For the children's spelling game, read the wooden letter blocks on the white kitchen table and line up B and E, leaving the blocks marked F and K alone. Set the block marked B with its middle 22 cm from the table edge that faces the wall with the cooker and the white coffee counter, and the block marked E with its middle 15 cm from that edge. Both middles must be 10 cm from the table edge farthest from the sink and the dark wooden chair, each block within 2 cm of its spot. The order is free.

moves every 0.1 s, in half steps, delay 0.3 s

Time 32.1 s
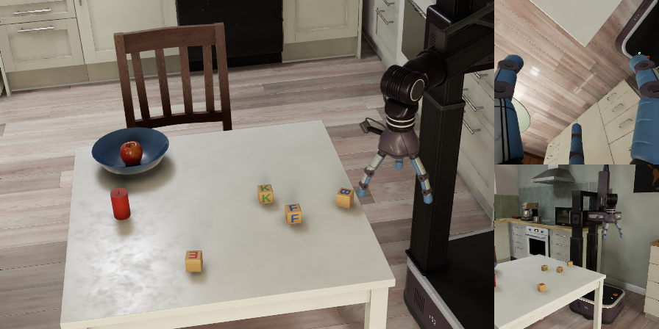C532 R573742607500600500596500527142t500418647i571541647m429541647e591680624

hold
R499500506501502502500t500506500i495497500m505497500
R498500515503504505500t500512500i490494500m510494500
R496500535506510510500i490494500m510494500
R494498558511518517500t500509499i491495499m509495499
R493496580512524523500t500506500i491495500m509495500
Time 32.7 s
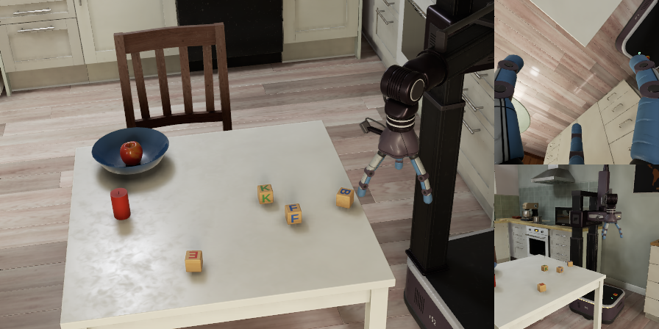C532 R572742608499600500596500526141t500421647i568539647m432539647e591680625

R490492594514528526500t500506500i490495500m510495500
R490488601515530531500t500506500i490494500m510494500
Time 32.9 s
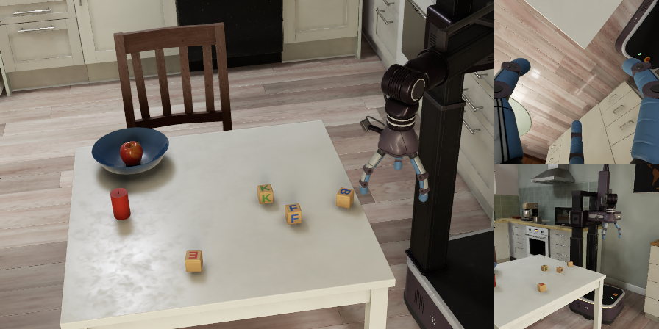C532 R572742609498600502597502525127t500428647i562536647m438536647e592680626

R489484603514530534500t500507500i490494500m510494500
R490480605512530535500t500507500i490494500m510494500
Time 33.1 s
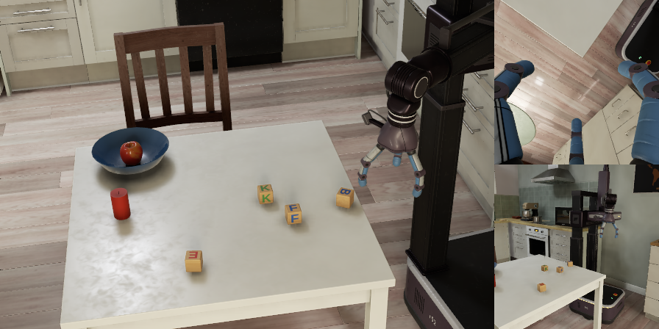C532 R571741615492600505598507518117t500433647i557533647m443533647e595680629

R489478606511530536500t500508500i490494500m510494500
R489474606511530536500t500508500i490494500m510494500
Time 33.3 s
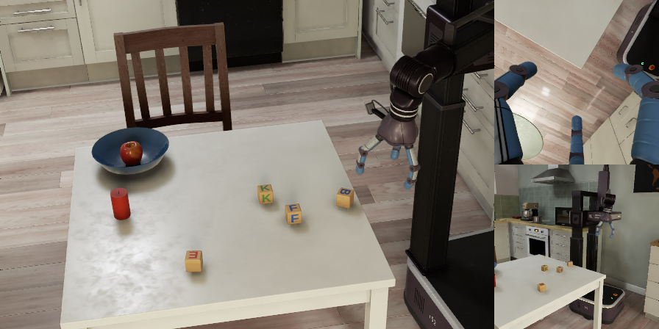C532 R570741624484598510598514510105t500436647i551530647m449530647e598680635

R488470605509530537500t500509500i496498500m504498500
R489466603509528537500t500509500i496497500m504497500
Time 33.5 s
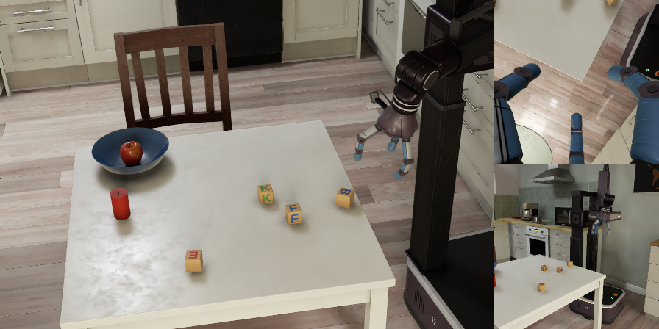C532 R569739635474595517596527501091t500442647i544525647m456525647e605680643

R489464603507528538500t500509500i497498500m503498500
R489460606506526539500t500503500i494497499m506497499
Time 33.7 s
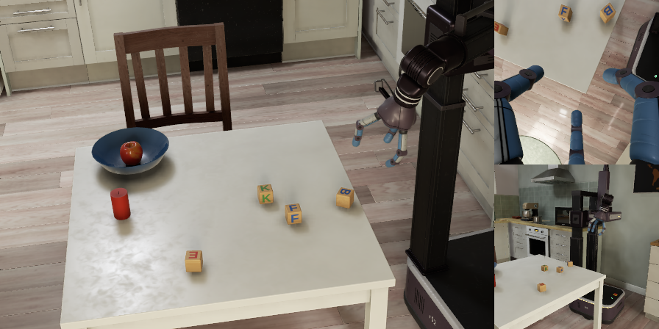C532 R568736644466591522593536493078t500447647i538522647m462522647e609680649

R489458606504526540500t500515497i479488494m521488494
R489454606504524540500t500504500i499500500m501500500
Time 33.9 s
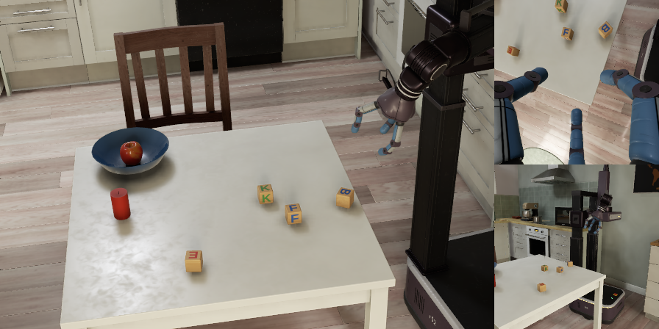C532 R567734651460588526589544488075t500451647i538522647m462522647e610680651

R488452605502524541500t500511498i491495497m509495497
R490450601502522541500t500497501i510506502m490506502
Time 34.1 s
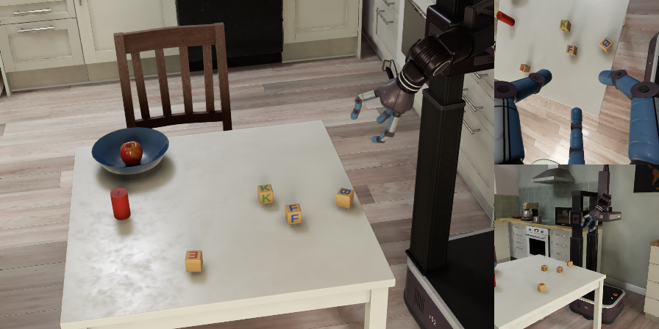C532 R566731660453583531582554482068t500455647i535520647m465520647e614680657

R490450596501520539500
R492456581500516533500
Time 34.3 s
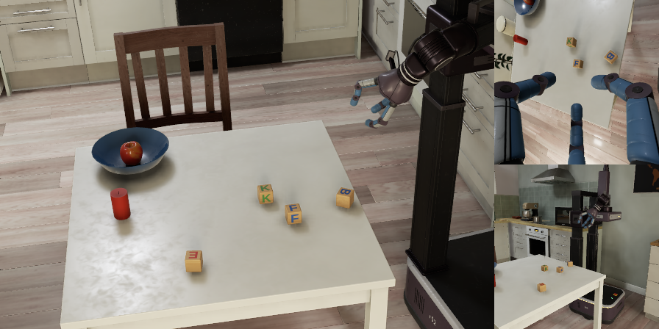C532 R565727669446576536574563477046t500463645i525514644m475514644e617680663

R493466561500512526500
R496478538501508516500
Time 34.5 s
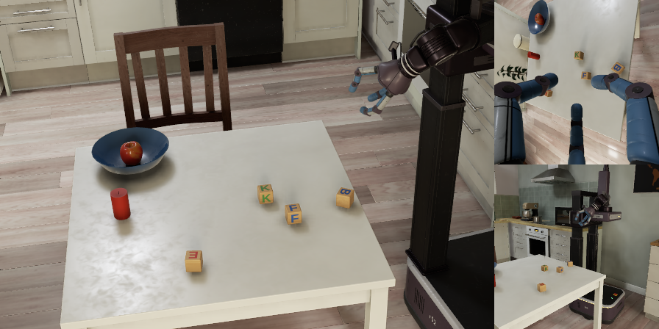C532 R564723678440570540564571472048t500464645i526515645m473515645e620680669

R497488518
hold
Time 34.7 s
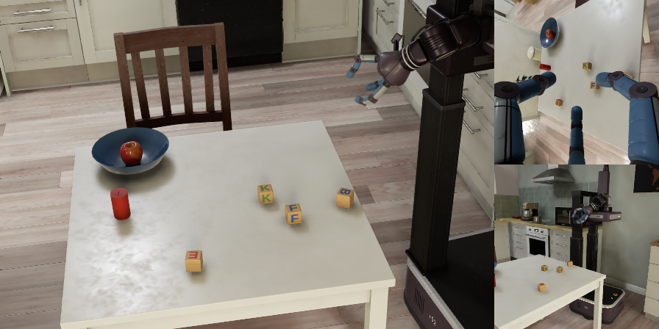C532 R563719686435563543555578469061t500460646i533519646m467519646e623680674

hold
hold
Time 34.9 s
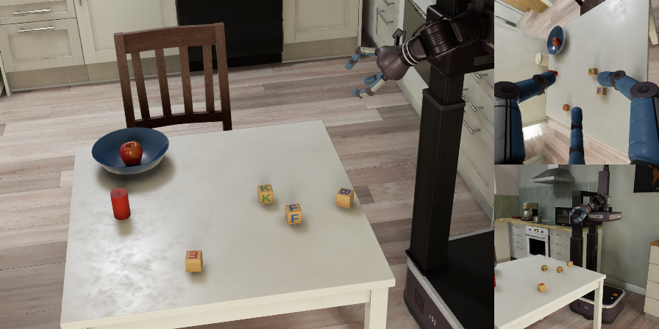C532 R562716691433559545549581468063t500460646i534520646m466520646e624680677

hold
R500502500
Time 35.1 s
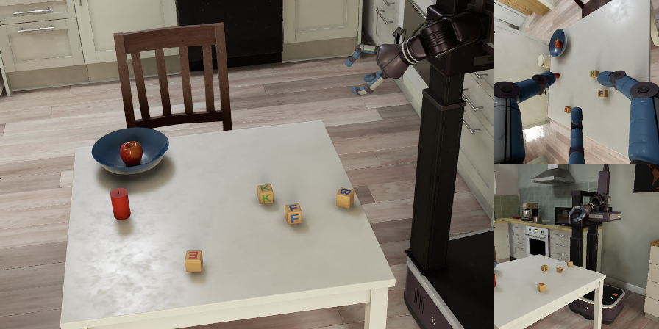C532 R562716691432558546548581468063t500460646i534520646m466520646e624680677

R500508500e501508502
R500516500e501516502
R500528500e501528502
R500536500e501538502
